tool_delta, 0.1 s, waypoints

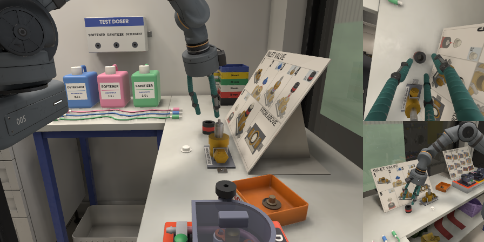R 87 220 783, 20 94 27, 51 -34 79, 62. Camera 311, -1 32 95, 100 2 0

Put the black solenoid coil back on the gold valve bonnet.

R508503523499501497500
